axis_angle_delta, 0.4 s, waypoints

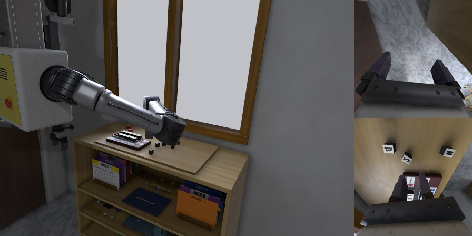R 460 -231 876, 0 0 -100, -93 -37 0, 29. L 278 353 694, 0 0 -100, 0 -100 0, 94. Base. Camera -394 -975 1326, 79 54 -29, 58 -81 6

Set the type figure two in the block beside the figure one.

right position: 1.4 -4.1 -1.1; rotation: 0.00 0.00 -1.00 38.4
left position: 0.0 0.0 0.0
